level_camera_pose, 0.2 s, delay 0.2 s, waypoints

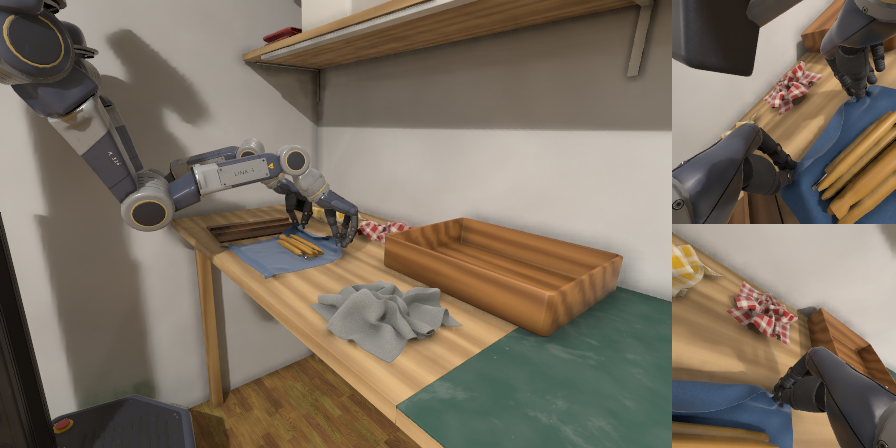R 15 277 854, 5 100 2, 95 -5 32, 0, tips 14 41 126, 21 52 126, 3 49 127, -12 46 122, -27 49 109. L -98 273 983, 6 100 2, -91 6 -40, 0, tips 14 -38 125, 23 -48 125, 7 -49 126, -10 -43 56, -22 -42 51. Base. Camera 1070, 0 27 96, 100 -1 0
R504569463505600502595495532000t500500500i500500500m500500500r500500500l500500500 L476568496506600502409506460000t500500500i500500500m500500500r500500500l500500500 B500500500

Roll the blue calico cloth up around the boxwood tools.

R502567461508599506586490550000t502524491i499487495m502493497r500501500l500501500 L474567495511599504409512461000t503479492i497509496m498509495r499500500l501501501
